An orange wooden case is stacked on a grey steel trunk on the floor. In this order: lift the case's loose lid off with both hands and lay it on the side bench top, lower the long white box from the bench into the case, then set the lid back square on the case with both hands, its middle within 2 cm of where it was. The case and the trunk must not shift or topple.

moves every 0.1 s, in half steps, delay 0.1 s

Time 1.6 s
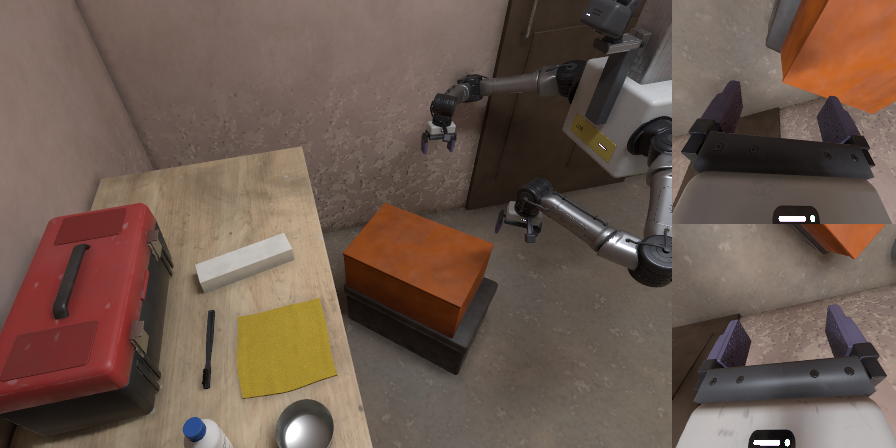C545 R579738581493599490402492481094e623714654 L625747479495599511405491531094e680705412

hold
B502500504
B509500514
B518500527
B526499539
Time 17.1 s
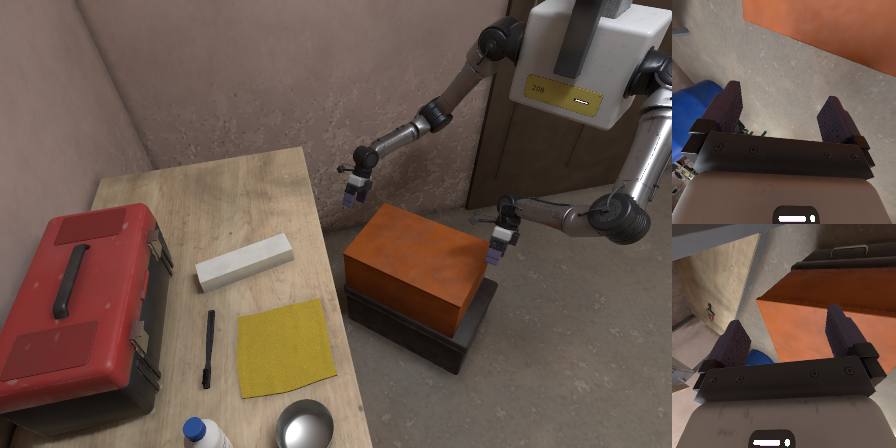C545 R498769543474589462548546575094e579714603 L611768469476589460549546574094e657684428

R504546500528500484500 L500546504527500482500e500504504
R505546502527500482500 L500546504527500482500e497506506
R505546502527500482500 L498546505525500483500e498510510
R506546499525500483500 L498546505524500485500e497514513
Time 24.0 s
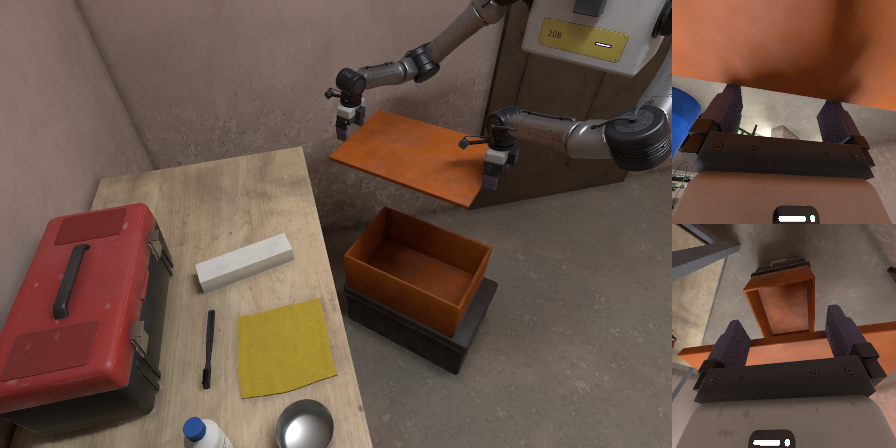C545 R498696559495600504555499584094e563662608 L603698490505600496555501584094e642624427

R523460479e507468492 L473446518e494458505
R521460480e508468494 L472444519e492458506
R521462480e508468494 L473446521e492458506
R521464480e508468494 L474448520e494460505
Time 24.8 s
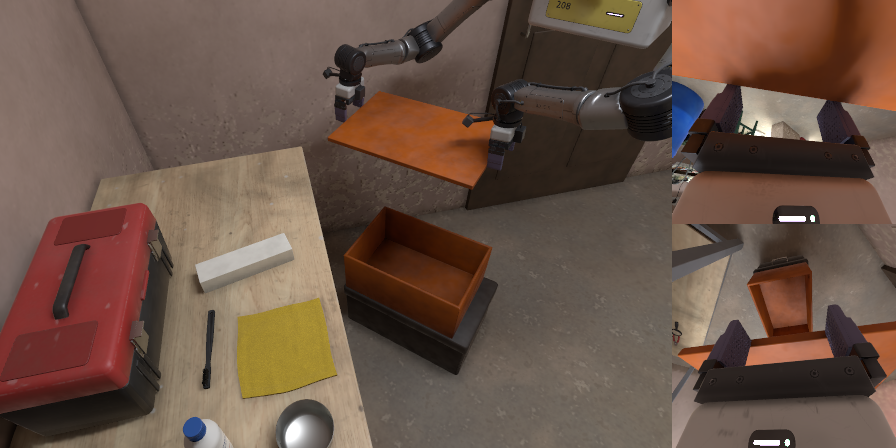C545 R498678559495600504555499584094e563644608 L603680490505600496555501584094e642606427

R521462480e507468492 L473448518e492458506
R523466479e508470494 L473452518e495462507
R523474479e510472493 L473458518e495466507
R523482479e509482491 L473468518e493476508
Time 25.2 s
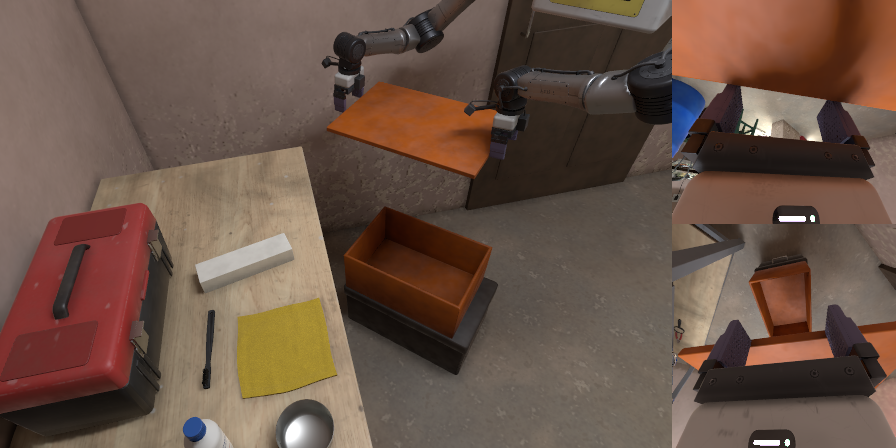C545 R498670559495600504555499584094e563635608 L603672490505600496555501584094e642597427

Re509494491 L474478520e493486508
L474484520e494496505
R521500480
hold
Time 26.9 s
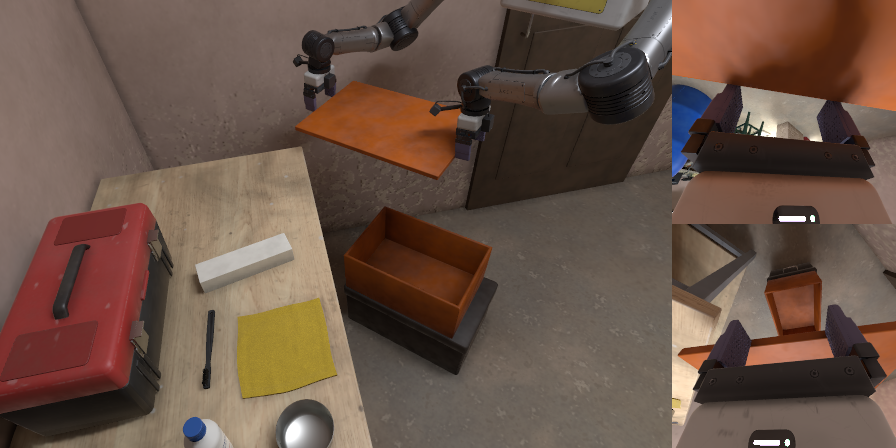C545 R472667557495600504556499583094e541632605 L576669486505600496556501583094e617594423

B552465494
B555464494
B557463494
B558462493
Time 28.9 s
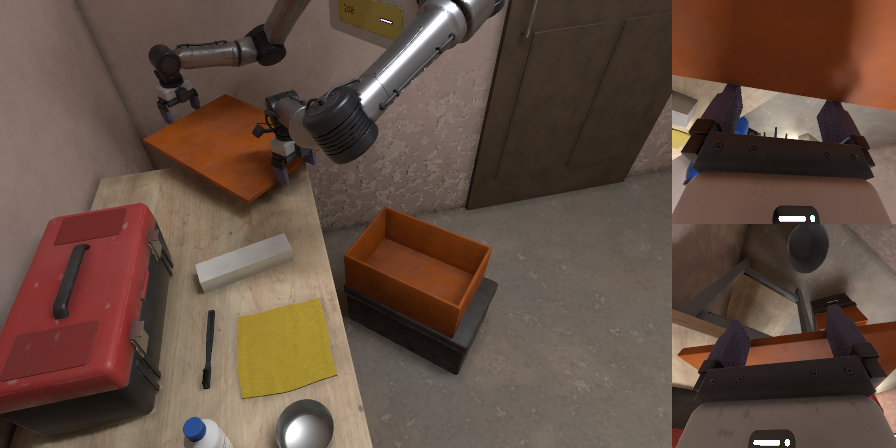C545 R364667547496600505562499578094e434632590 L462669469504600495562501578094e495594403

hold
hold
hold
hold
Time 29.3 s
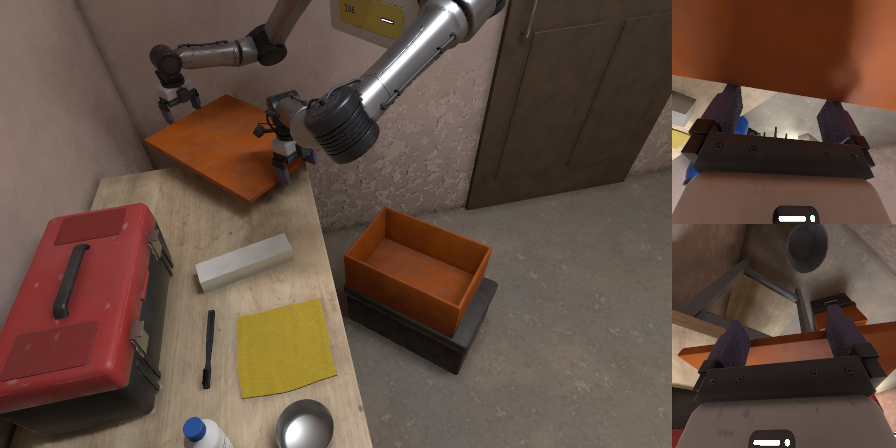C545 R365667548496600505562499578094e434632590 L463669469505600495562501578094e496594403

hold
R516504469 L471488513
R509504461 L464488505
R503504449 L457488491
R498504440 L450490481
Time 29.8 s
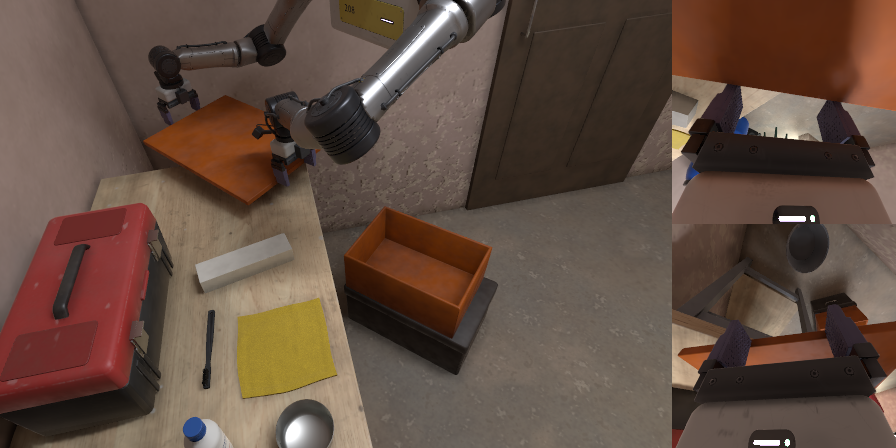C545 R364667546496600505562499578094e433632588 L462669467505600495562501578094e496594402

R490506429493500495500 L442492467508500507500
R485508418492500493500 L435492457
R481508411493500495500 L432494452506500508500
R482510413493500495500e477506424 L433496453506500508500
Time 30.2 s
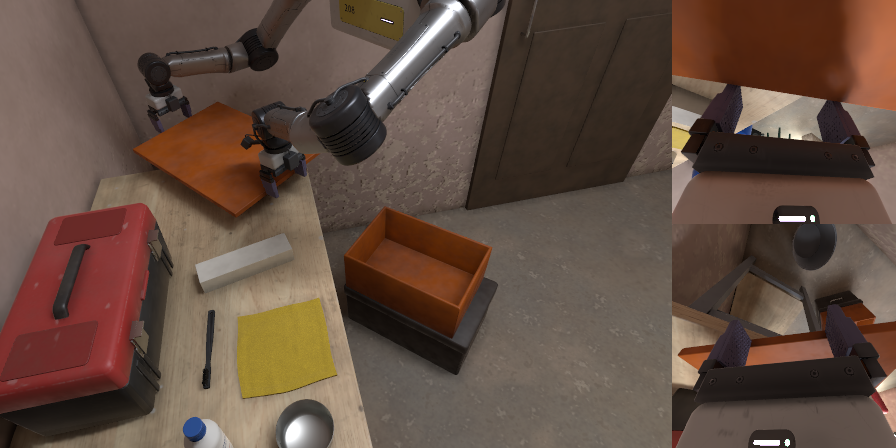C545 R358669536497600505563498577094e427631579 L455670456505600496563500577094e499592399

R486516421493500495500 L438502462
R490526429 L445512472
R501538445 L457524491e495512512
R509544461 L468532508e493518517
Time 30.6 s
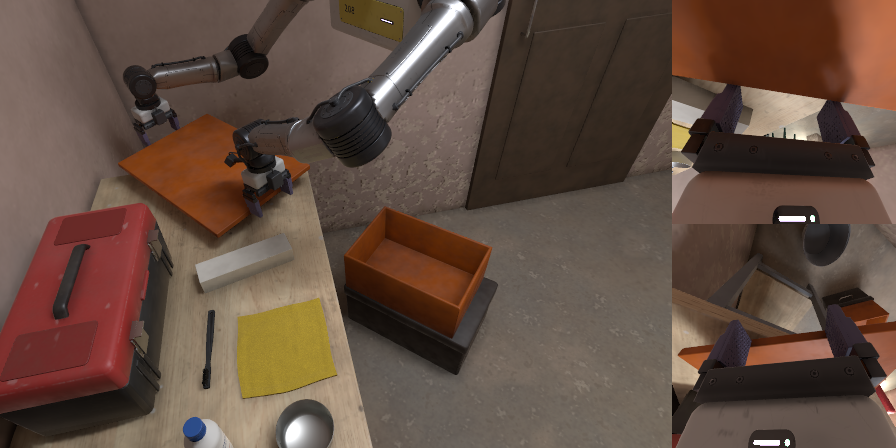C545 R351673524496600505564499576094e421631566 L447674443505600496564500576094e500592397

R515544472493498495500 L473530518e495520516
R517538476 L475526522506498508500
R517530476 L475518522
R517524476 L476510524
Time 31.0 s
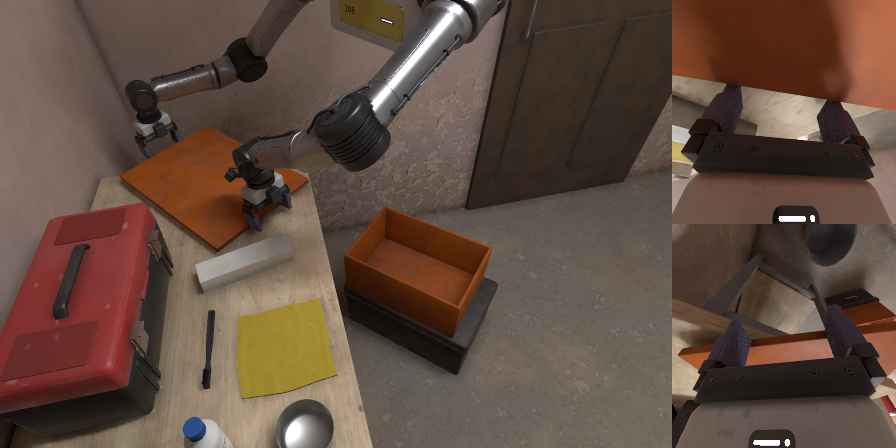C545 R350682522496600504565499576094e421631562 L446683441505600496565500576094e500597400

R518518475 L476504524508498507500
R518512475 L478504523
R518510475 L478504523
L478504523
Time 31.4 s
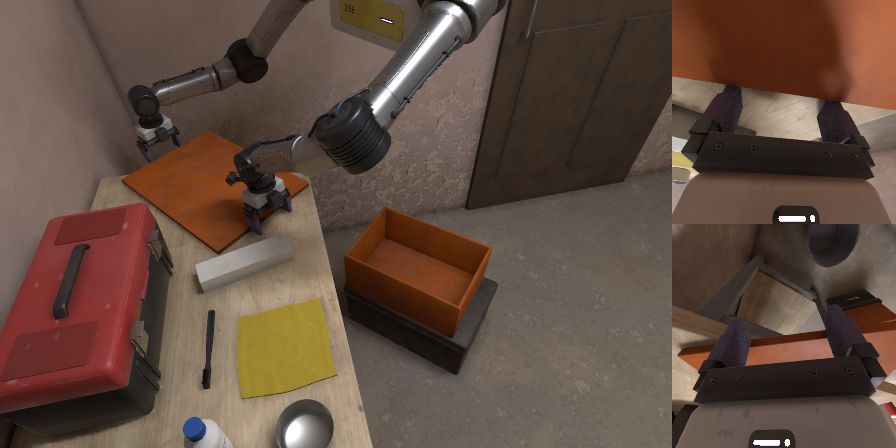C545 R350685522496600504565500576094e422631561 L446685441504600496564500576094e500598401

hold
hold
R510506484 L488500515
R498504492 L498496505
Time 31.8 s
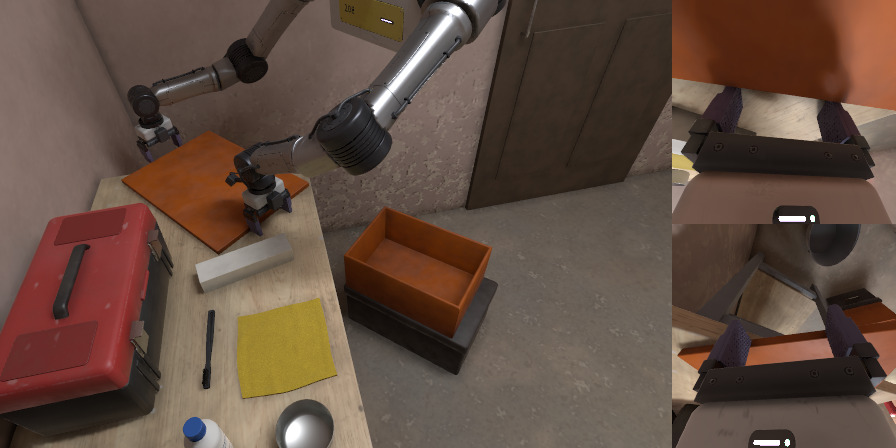C545 R350685522496600504565500576094e422632561 L445686441504600497564500576094e501598400

R491502500 L506494499
R488496506 L512492492
R488476508 L511478490
R493456508498500501500 L508460494
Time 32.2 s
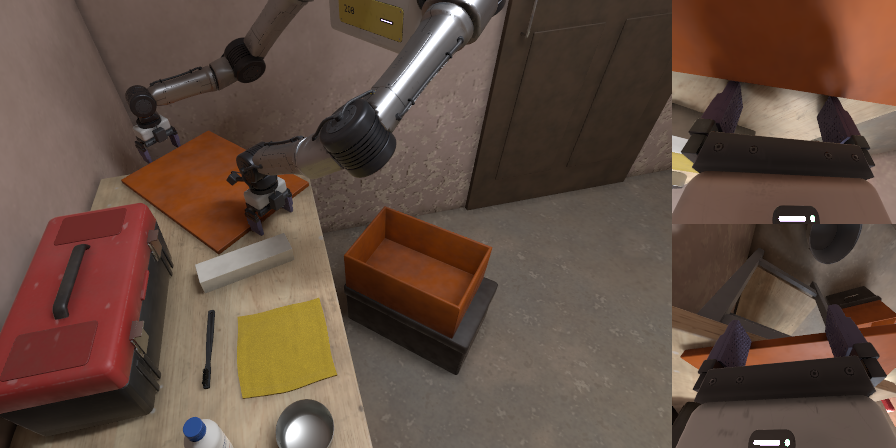C545 R348685522498600502564500577094e420630560 L447685440502600499564500577094e503598398

R500436513492500506500 L503438492499508503500e503456476
R509428518484500513500 L497420486498520505500e503442471
R517438520478500518500 L493414477496538509500e505434470
R523450522473500521500 L485418467490556512500
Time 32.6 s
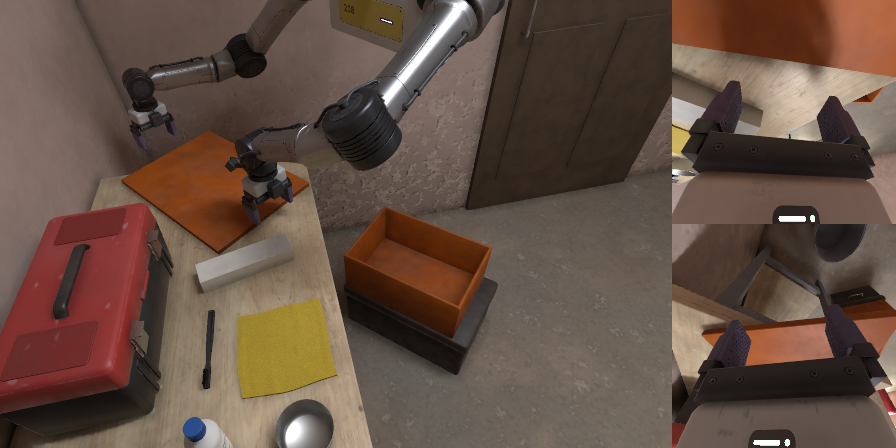C545 R348672525493600495564508577094e422630568 L447672438499600498569502572094e504589393

R525456523472500524500e557524558 L480438461489564513500
R524456526472500524500e559524553 L476460458487566514500
R524460524473500523500e555520546 L476474454484566513500
R522464520476500519500 L474482455481566512500
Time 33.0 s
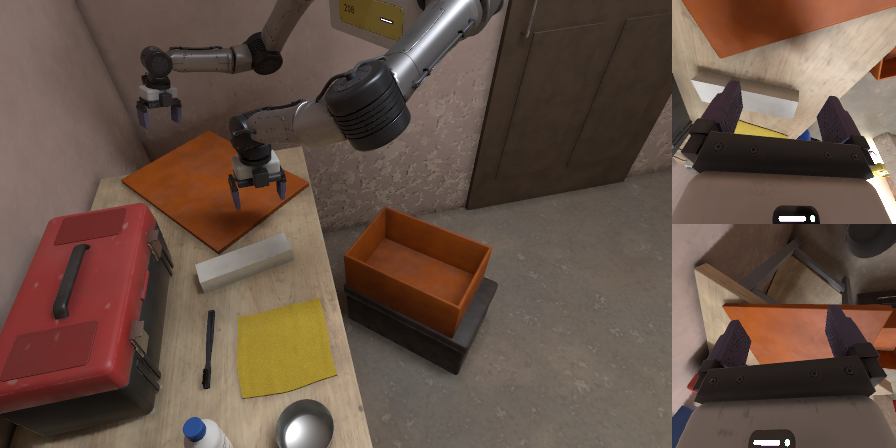C545 R353662530477594475560534572094e433635581 L443658430487599493593515533094e507576387

R518468518480500517500 L473490451479564511500
R515474515483500515500 L473494451478564509500
R512480510488500511500 L473496453475564508500e499476498
R508486507492500506500 L473496451473562509500e497474499
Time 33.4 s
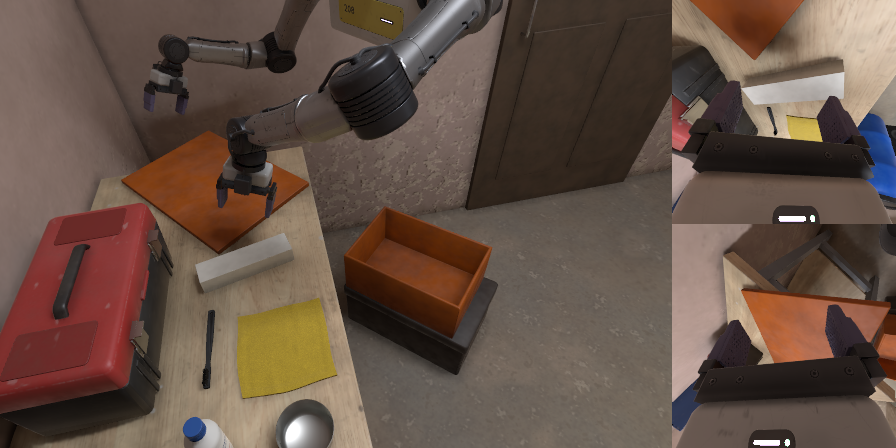C545 R357654534464585461554553566094e443638589 L438655419474596488595523481094e508570385

R502492504495500503500 L473496451471562508500
L475496452470560507500
R500500500 L475496456471556504500e505494497
Re502504499 L477498460471548504500e509506495
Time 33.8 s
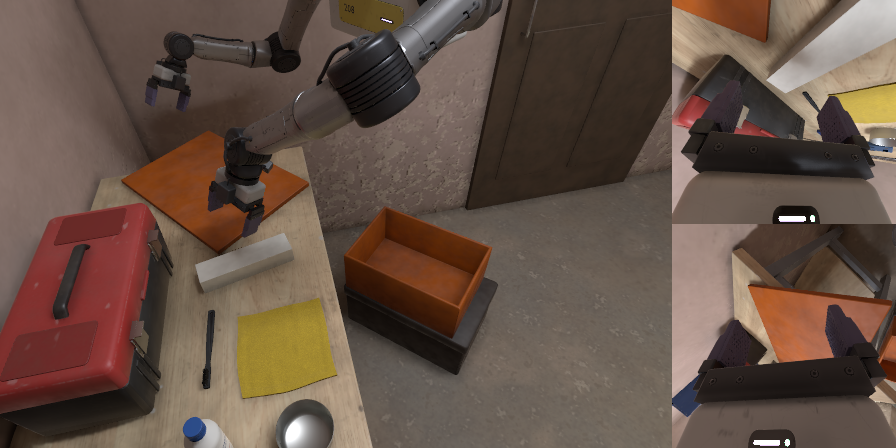C545 R358652535462582457552557563094e446638590 L432654409462591482574519435094e508565385

L483500468475540504500e505502497
Re498508501 L488500472479534502500e508506494
L486494478483524502500e511512494
Re498508501 L493500486488516502500
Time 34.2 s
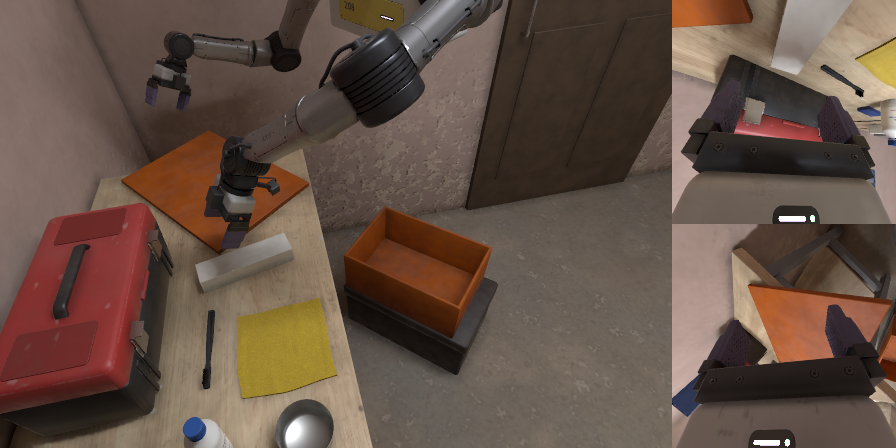C545 R358652535462582457552557563094e446638590 L428653401453586479548505413094e510566384

L495496491494508501500
hold
hold
hold
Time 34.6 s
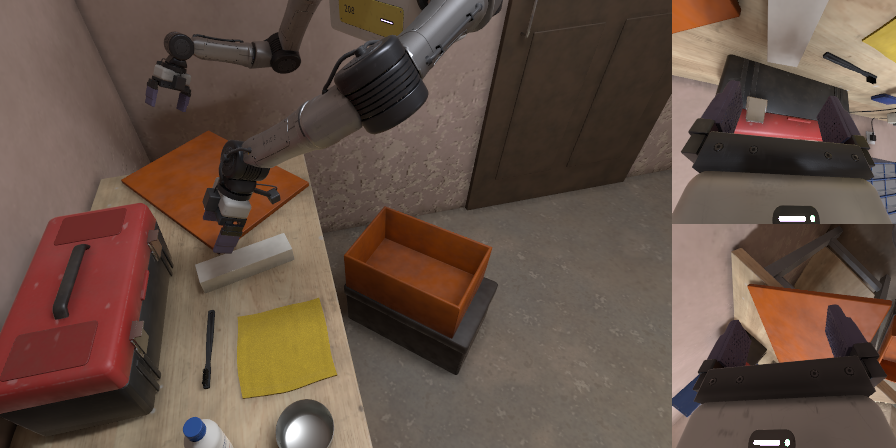C545 R358652535462582457552557563094e446639590 L427653399451584478542500409094e511567383

hold
hold
L507518505500500500497
L514536509500500500491
L523554513
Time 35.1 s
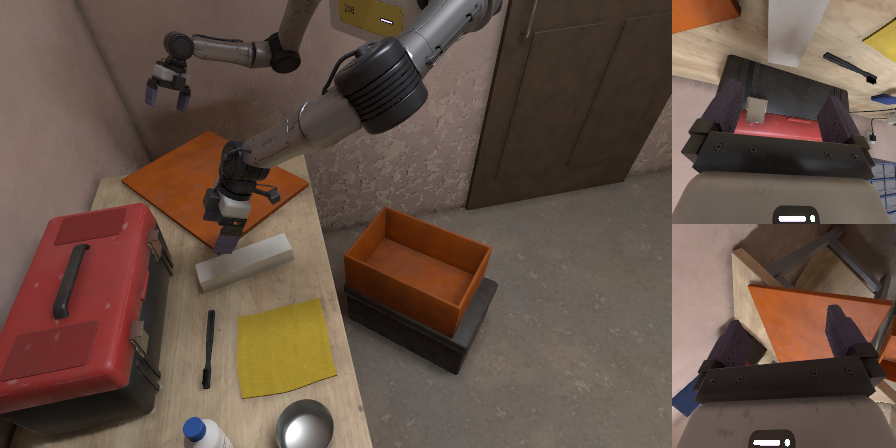C545 R358652535462582457552557563094e446639590 L427655399451584478542500409094e511568383

L524564512500500500488
L521568510
L513566507
L502558504
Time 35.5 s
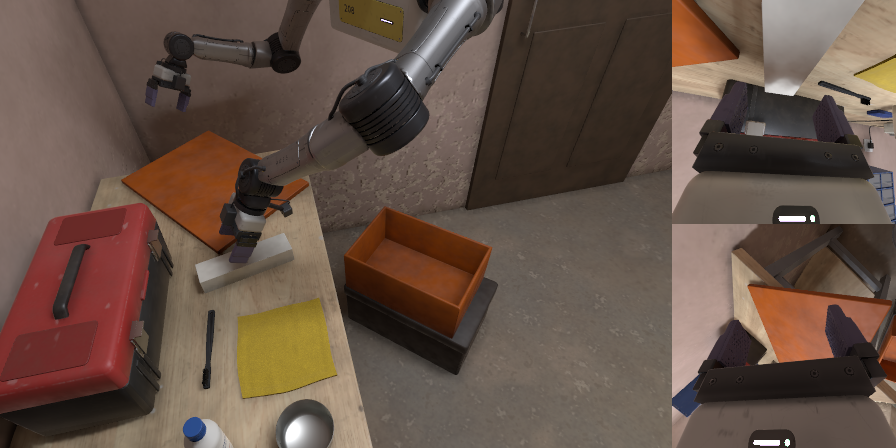C545 R358652535462582457553557563094e446639590 L432668402452585478542500409082e512578384

L498546501
L497530499
L497520499
L497510499
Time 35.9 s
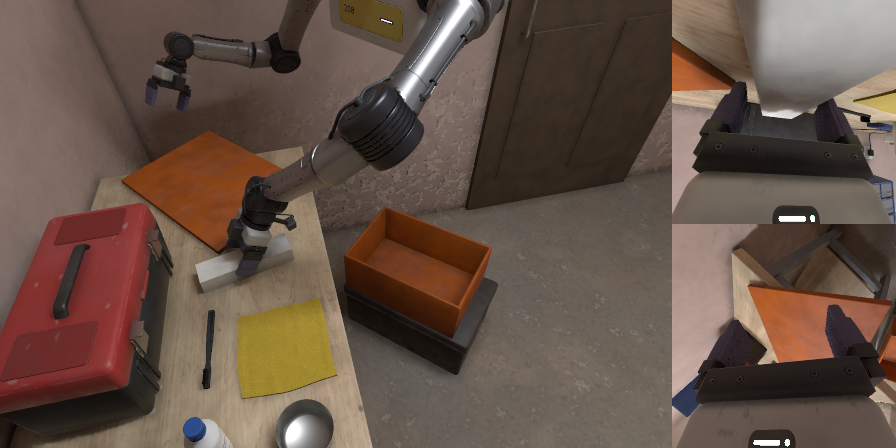C545 R358652535462582458552557563094e446639590 L432679402452585478542500409082e511586387

hold
hold
L500500500500500500461
hold
hold
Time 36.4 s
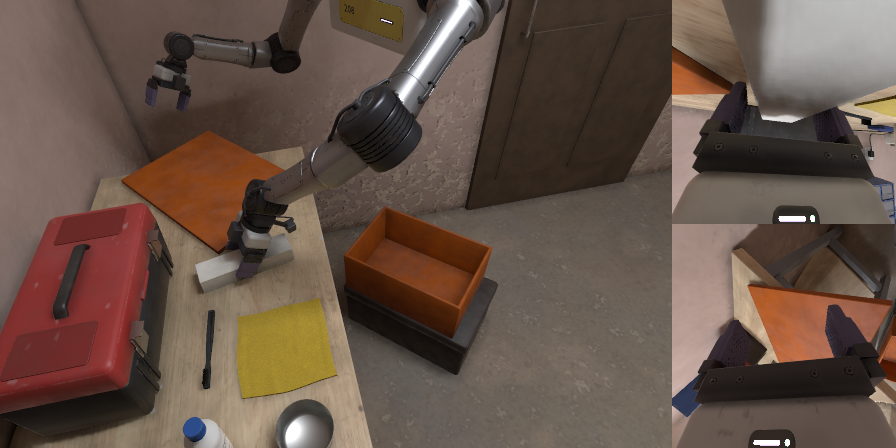C545 R358652535462582457552557563094e446639590 L432680402451585478542500409082e510587388

hold
hold
hold
L500498500
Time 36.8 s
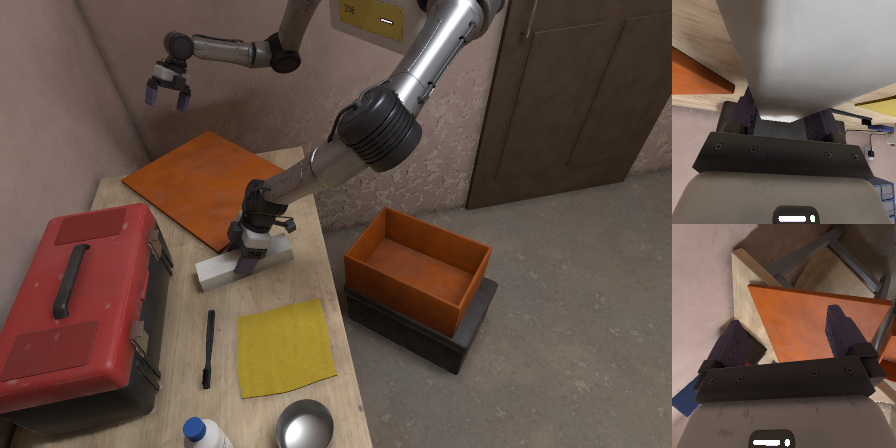C545 R358652535462582457552557563094e446639590 L431680402451585478542500409057e510587388

L500480500
L502456499
L508434507504492500500
L517424520512482496500
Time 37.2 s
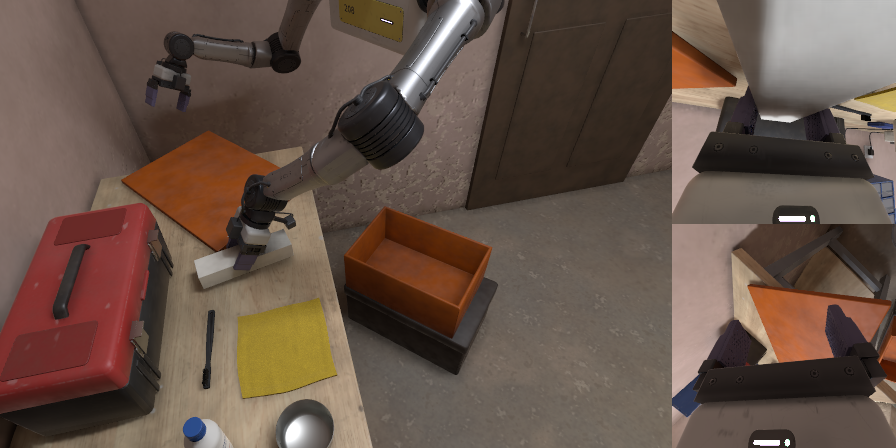C545 R358652535462582457552557563094e446639590 L432675402451584478542500409056e511584386

L533440537520472494500
L541464549523462493500
L548484554524456490500e507500496
L546494555524454490500e504510500
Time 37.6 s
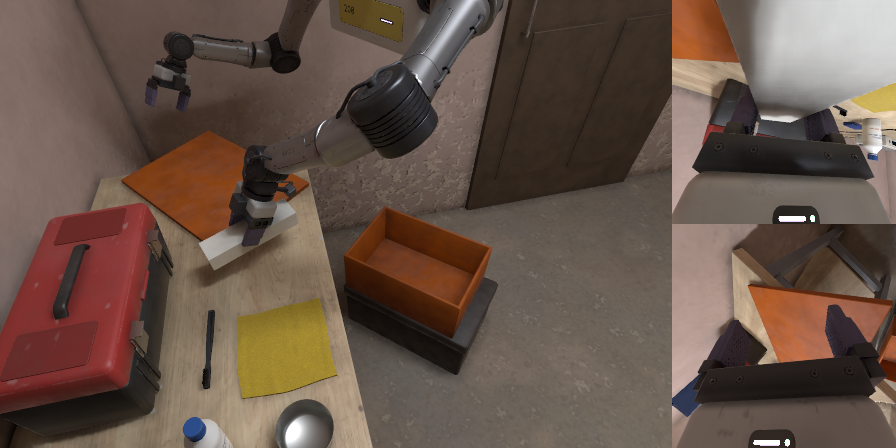C545 R358652535462582457552557563094e446639590 L438663409459589480559509420056e515577382

L545498553522454491500e504520503
L548500554520454490500e505520502
L548498554517454489500e502520504
L548500554517454489500e501524506
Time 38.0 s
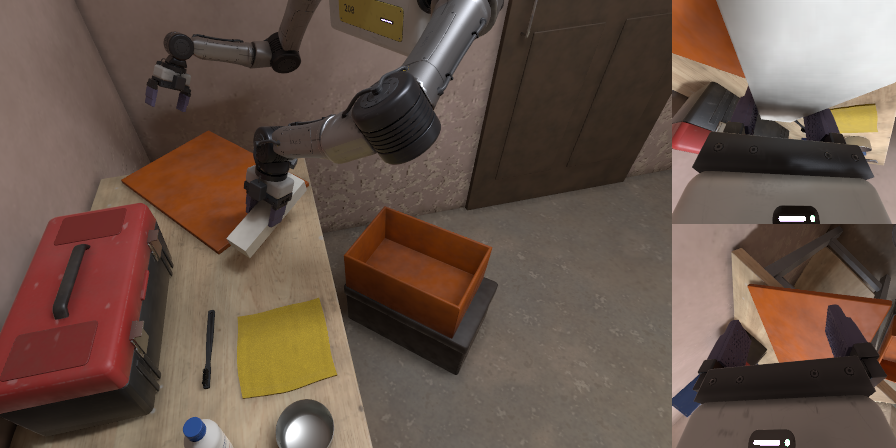C545 R358652535462582457553557563094e446638590 L449662421472594483584515448056e516580382

L548498554516454487500
L546498555514452488500
L545498553511452487500
L548498554510452488500
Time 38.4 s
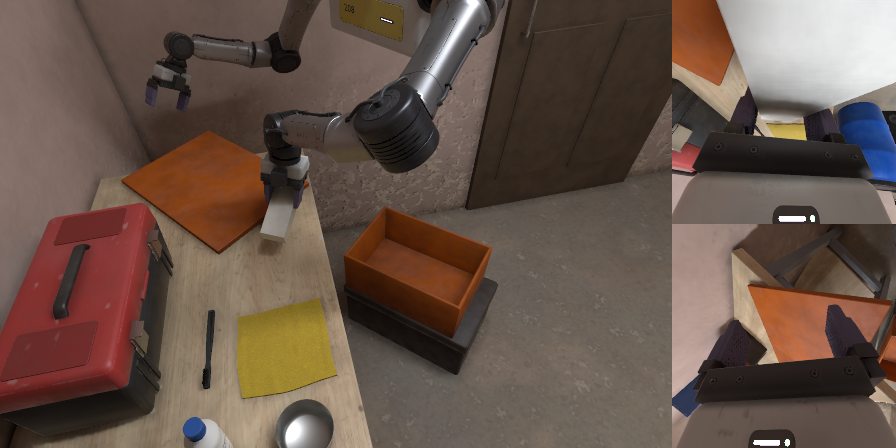C545 R358652535462582457552557563094e446638590 L459661433486598486598512483056e516586384

L548498554509452486500
L548498554506452486500
L545496553504452487500
L545496553503450485500e492528515
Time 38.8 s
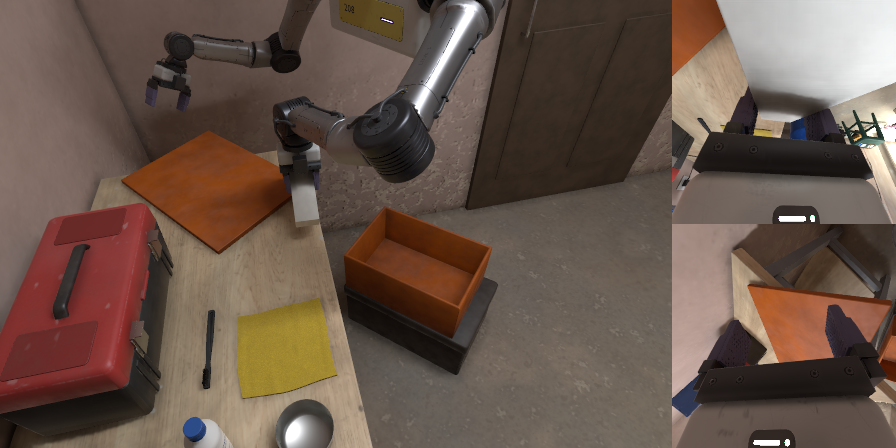C545 R358652535462582457553557563094e446638590 L470661445500599490598502521056e516593386

L547496552502450486500e490528519
L548496554499452485500
L548496554498452483500
L546498555498452483500
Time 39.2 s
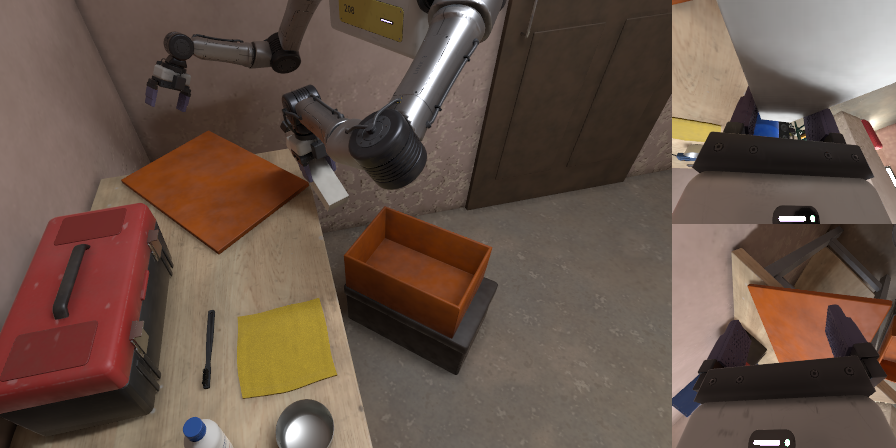C545 R358652535462582457552557563094e446639590 L480660457514599494583492555056e514600391

L547498552495452482500
L548496554494452483500
L546494555491454482500
L545496553488454481500
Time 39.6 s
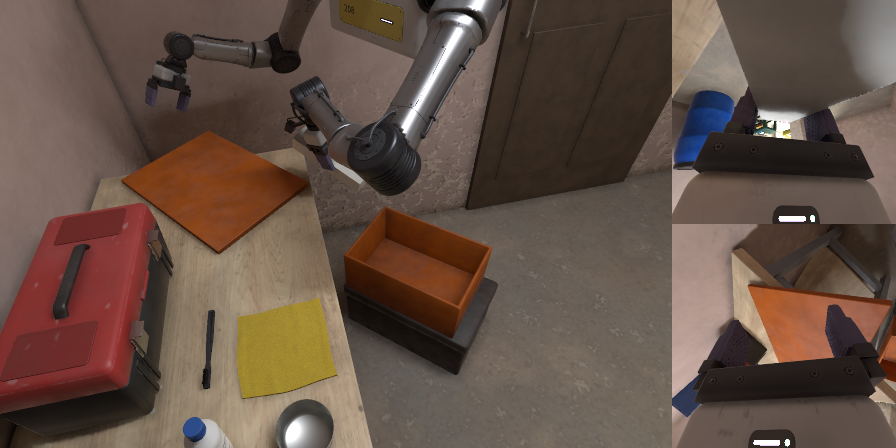C545 R358652535462582457552557563094e446639590 L490659469528596498556485582056e513609397

L545496553486454482500e490530532
L547496552486456482500e481512528
L544494551486458482500e482514527
L539494545486462482500e493524530
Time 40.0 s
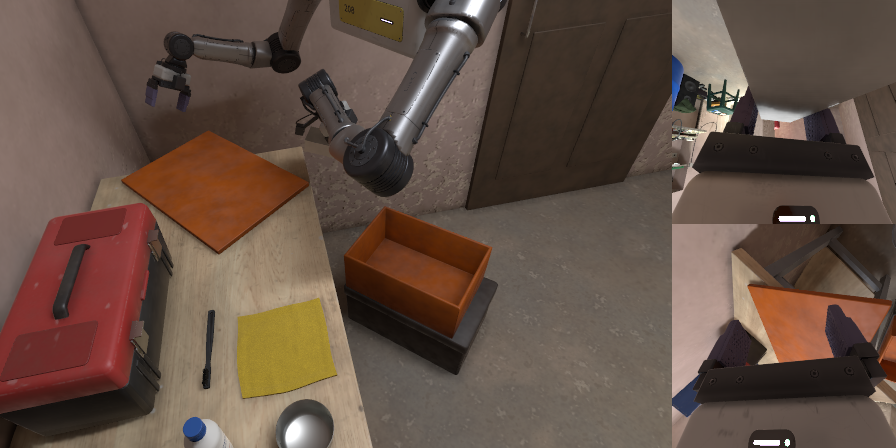C545 R358652535462582458553557563094e446638590 L501659481542591501522488597056e511615404

L535496538487468484500e499526528
L527498531489474488500e492512520
L521498523491480491500e486498512
L513496516495488494500e486494507
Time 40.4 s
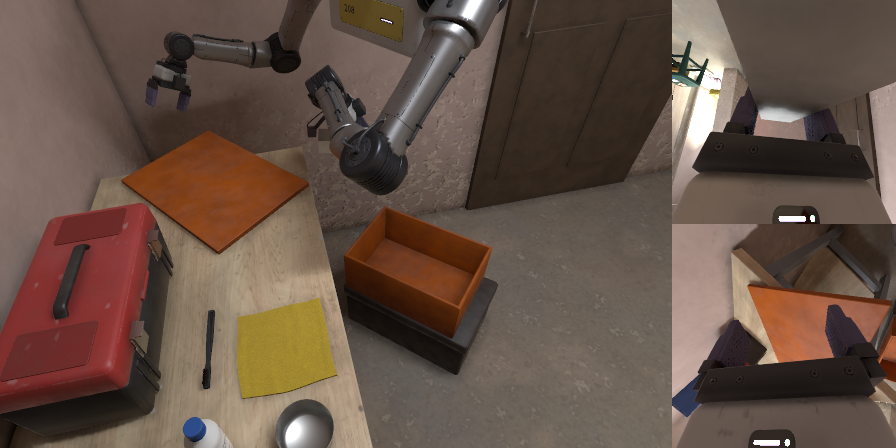C545 R358653535462582458553557563094e446639590 L508658490551586504497497600056e509619410

L507498510498494496500e491496505
hold
hold
hold
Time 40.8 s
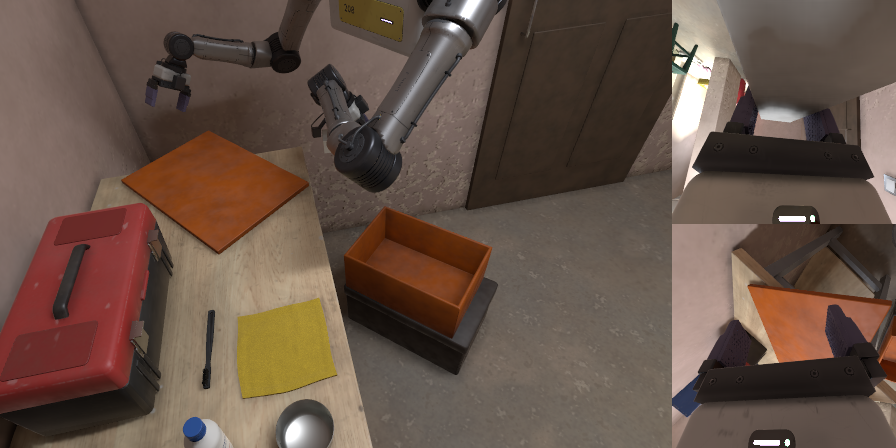C545 R358652535462582457553557563094e446638590 L510658492554584505490500600056e507619411

B497502498
B488507492
B476513484
B465519476
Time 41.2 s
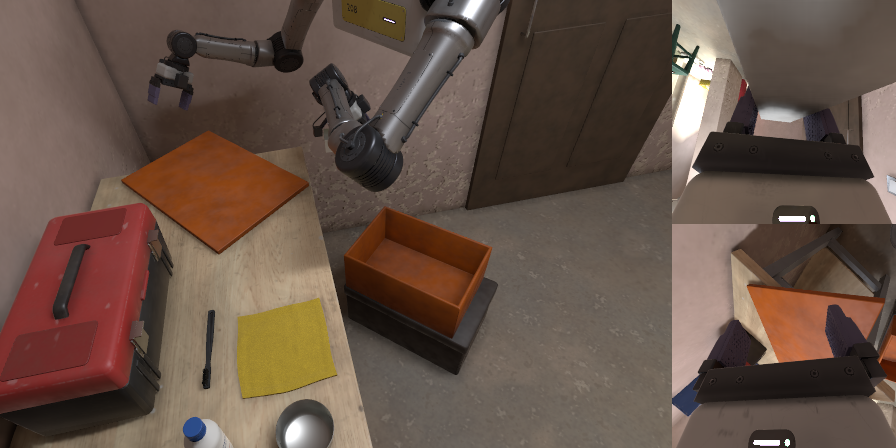C545 R362652538461582458553557562094e449638591 L513657493553584504492500600056e508618411

B456524470
B450526466
B446526464
B446524465
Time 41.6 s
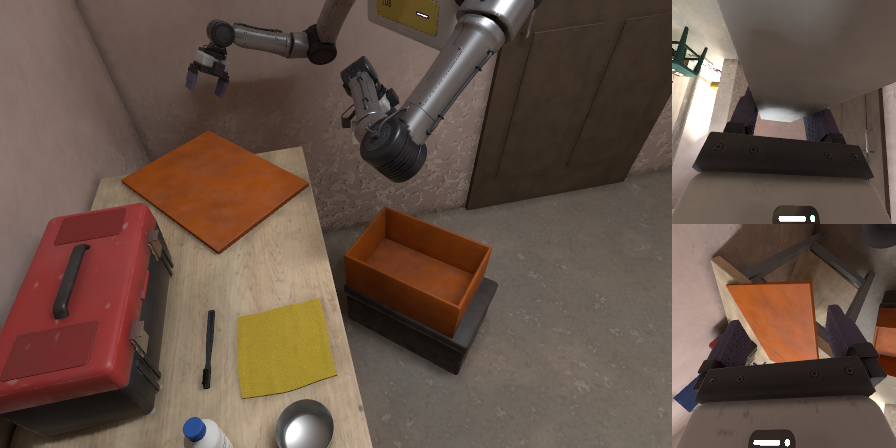C545 R388652559458582462559557557094e476638602 L534658499554584499502500600056e520618418

B449521468
B457516472
B467511478
B479507486
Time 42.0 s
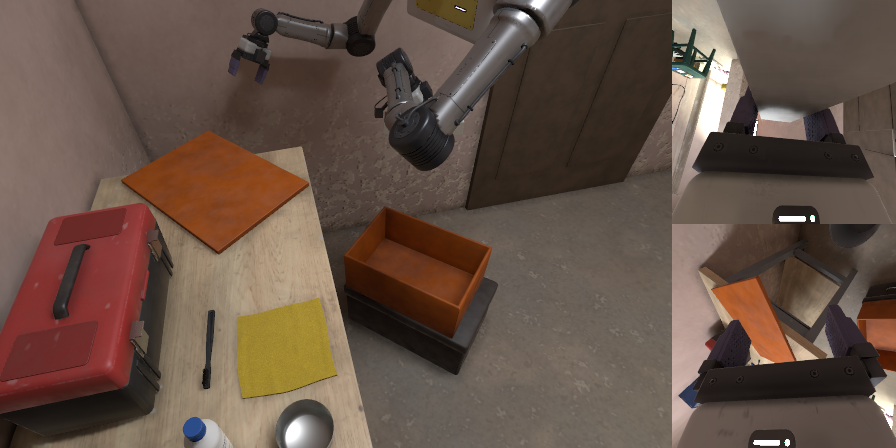C545 R415653579454582466564557551094e509638614 L555658506554584494511500599056e534618426

B492503495
hold
hold
hold
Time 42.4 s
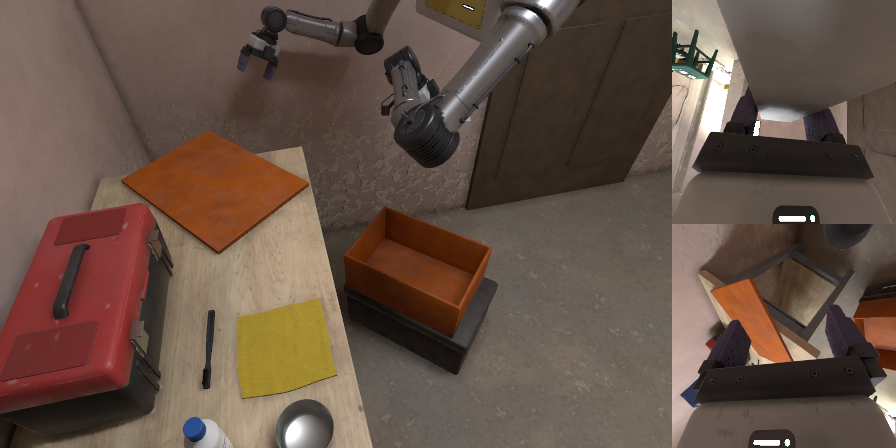C545 R419652582453582467565557550094e517638616 L558658507553584493513500599056e537618429

hold
hold
hold
hold
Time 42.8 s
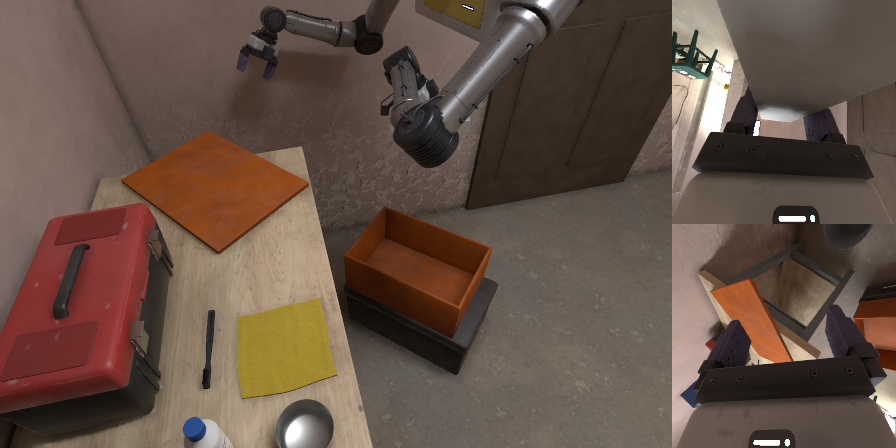C545 R419652582454582467565557550094e516638616 L558658507553584493513500599056e537618428

hold
R500502500 L500502500
R500506500e500506500 L500506500e500506500
R500514500e500514500 L500512500e500514500
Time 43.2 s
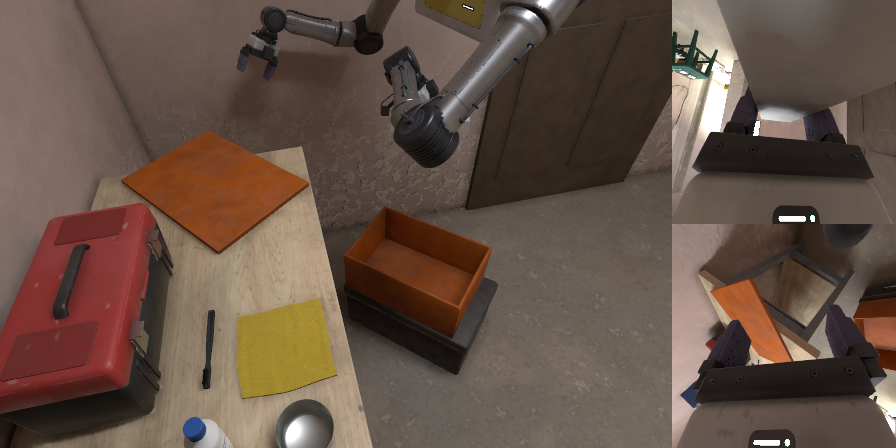C545 R419653582454582467565557550094e516638616 L558658507553584493513500599056e537619429

R500520500e500522500 L500520500e500522500
R500526500e500528500 L500526500e500528500
R500534500e500534500 L500532500e498534501
R500540500e500540500 L500538500e500538500
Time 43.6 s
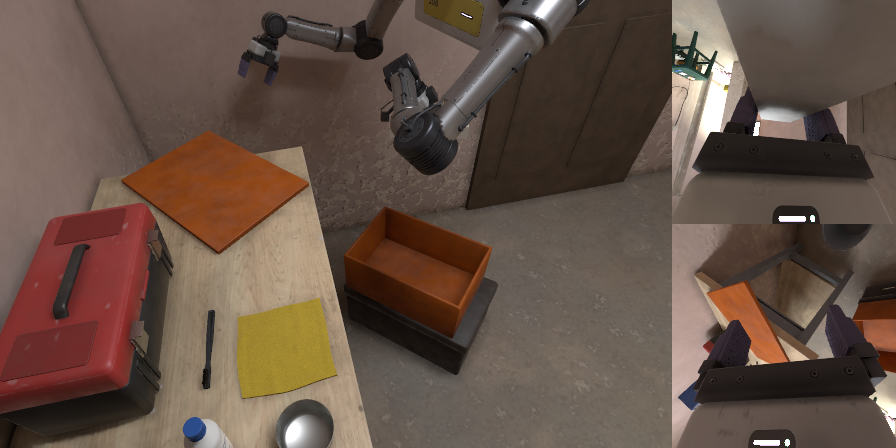C545 R419658582454582467565557550094e516643616 L558663507553584493513500599056e537623429

R500546500e502542499 L500544500e500542500
R500550500e502542499 L500550500e503544501
R500548500e502542499 L500548500e502542499
R500542500e500540500 L500542500e500540500
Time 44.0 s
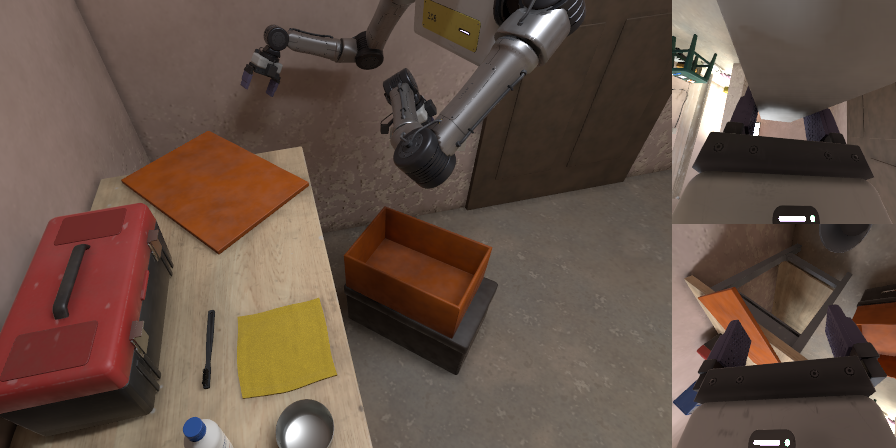C545 R419668582454582467565557550094e517652616 L558674507553584493513500599056e537632429

R500538500e500540500 L498538501e500540500
R500538500e500540500 L498538501e500540500
R500540500e500540500 L500540500e500540500
R500542500e500540500 L500540500e500540500
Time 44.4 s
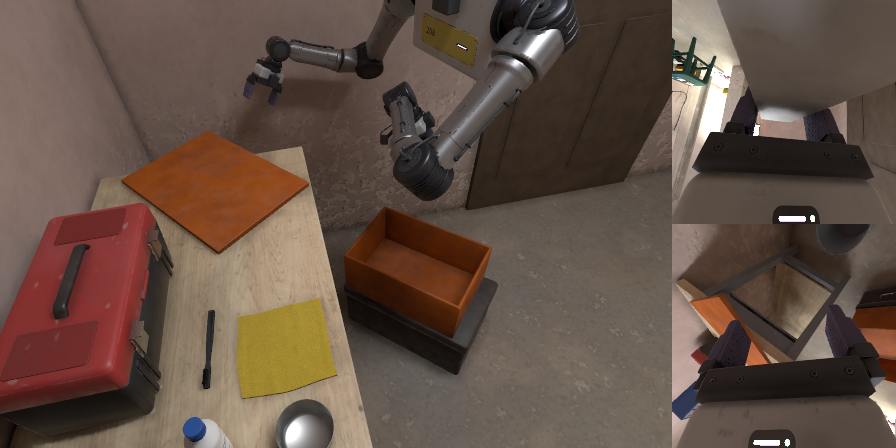C545 R419677582454582467565557550094e517661616 L558683507553584493513500599056e537641429

R500540500e500540500 L500538500e500538500
R500536500e500538500 L500536500e499538498
R500538500e500538500 L500540500e500538500
R500540500e500538500 L500540500e500538500
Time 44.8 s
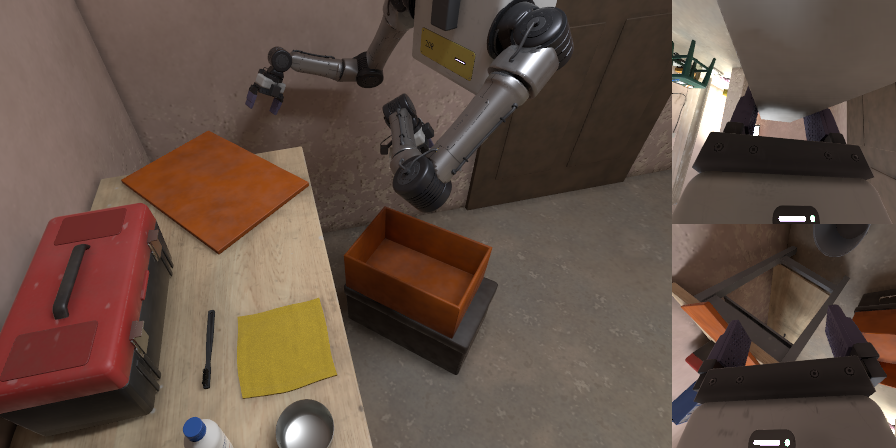C545 R419686582454582467565557550094e517670616 L558691507553584493513500599056e537650429

R500536500e498538501 L500534500e500538500
R500540500e500540500 L500538500e500540500
R500540500e500540500 L500540500e500540500
R500540500e500540500 L500538500e500540500
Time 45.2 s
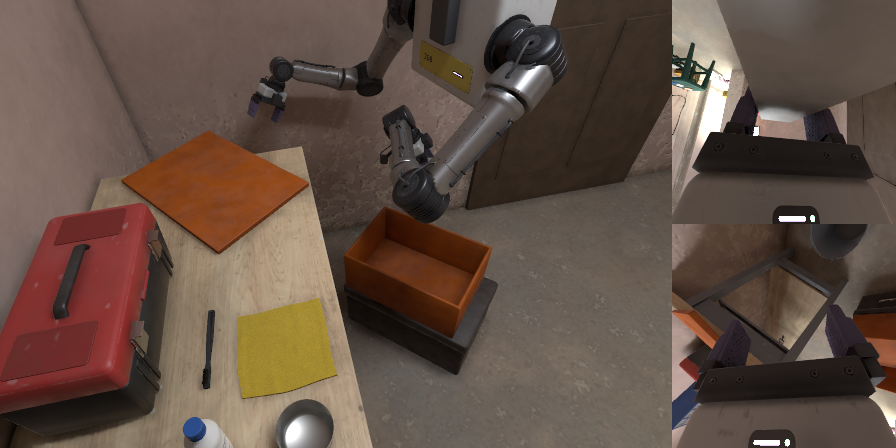C545 R419695582454582467565557550094e517678616 L558700507553584493513500599056e537659429

R500538500e498540501 L500538500e497538499
R500540500e500540500 L500542500e500540500
R500540500e500540500 L500540500e500540500
R500540500e500540500 L500538500e500540500
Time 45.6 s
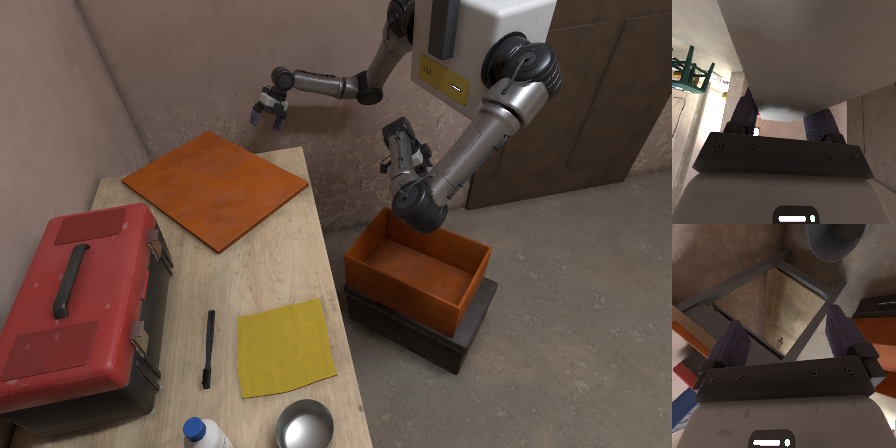C545 R419704582454582467565557550094e517687616 L558709507553584493513500599056e537668429

R500538500e500540500 L500536500e500540500
R500540500e500540500 L500540500e500540500
R500540500e500540500 L500540500e500540500
R500540500e500540500 L500540500e500538500
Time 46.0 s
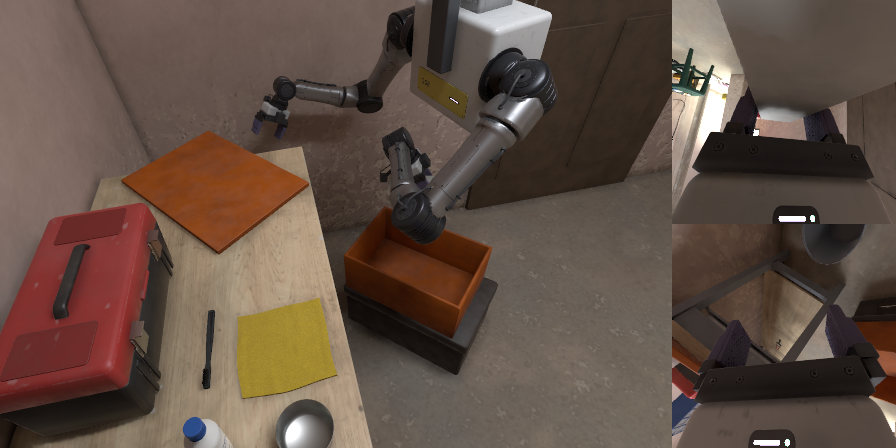C545 R419713582454582467565557550094e517696616 L558718507553584493513500599056e537676429

R500538500e500538500 L500536500e498538501
R500538500e500540500 L497538499e500538500
R500538500e500540500 L498538501e500540500
R500538500e500540500 L500538500e500538500
